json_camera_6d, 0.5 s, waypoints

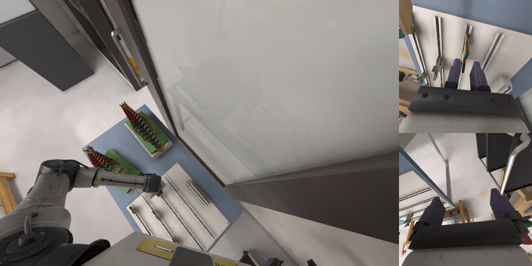R 317 572 565, -14 61 78, 60 68 -42, 94. L -239 317 801, -14 48 86, 72 -55 42, 24. Camera 981, 0 -37 -93
{"right": {"position": [0.317, 0.572, 0.565], "rotation": [0.787, -0.407, 0.463, 0.600, 0.679, -0.423], "gripper": 0.094}, "left": {"position": [-0.239, 0.317, 0.801], "rotation": [-0.683, -0.679, 0.270, 0.717, -0.553, 0.424], "gripper": 0.024}}

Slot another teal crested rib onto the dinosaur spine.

{"right": {"position": [0.317, 0.572, 0.565], "rotation": [0.786, -0.407, 0.465, 0.600, 0.682, -0.418], "gripper": 0.094}, "left": {"position": [-0.245, 0.337, 0.836], "rotation": [-0.683, -0.679, 0.270, 0.717, -0.552, 0.424], "gripper": 0.024}}
